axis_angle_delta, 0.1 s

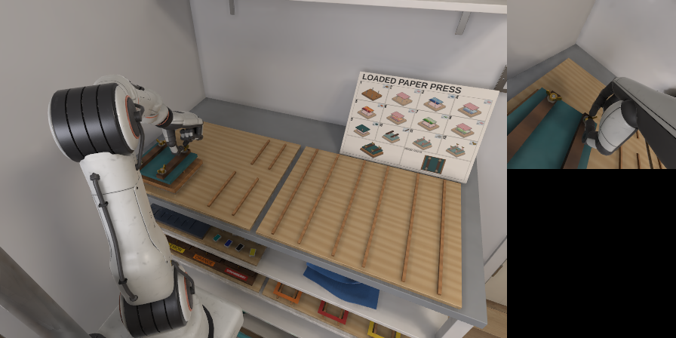R 564 313 87, 2 0 -100, 100 0 2, 2, tips 25 48 155, 26 78 156, 9 64 89, -14 61 79, -32 60 72. Base. Camera -103 -316 742, 66 36 -66, 44 -90 -5

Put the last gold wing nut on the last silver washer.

position: 0.1 0.0 -0.1; rotation: -0.05 0.00 -1.00 0.5; gripper: 0.0; thumb: 0.1 0.6 -0.2; index: 0.1 -0.3 -0.2; middle: 0.0 0.0 0.0; little: 0.1 0.0 0.0
base: 0.0 0.0 0.0
